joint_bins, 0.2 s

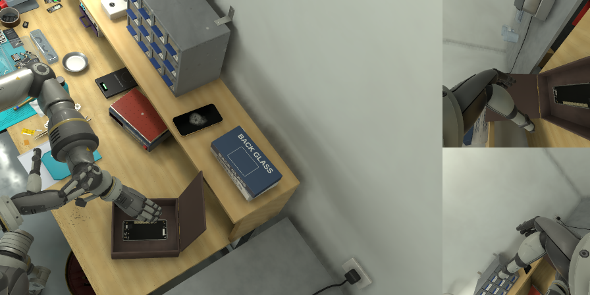R joints 94 18 -52 126 -145 66 -35, 468 141 635, 5 100 0, 100 -5 -3, 81, tips 13 -10 103, 18 89 104, 3 90 105, -11 90 102, -24 88 86. L joints 57 62 -62 119 22 -62 21, 590 260 196, 35 42 -84, -83 55 -7, 81, tips 12 10 103, 18 -89 104, 3 -89 105, -11 -90 102, -24 -88 86. Torso joints 248. Camera 705 -232 1466, 4 50 -86, 97 19 16

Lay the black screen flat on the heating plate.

128 128 128 128 128 128 128 255 128 128 128 128 128 128 128 128 128 128 128 128 128 128 128 135 129 122 118 166 138 96 255 128 127 128 128 128 128 128 128 128 128 128 128 128 129 128 128
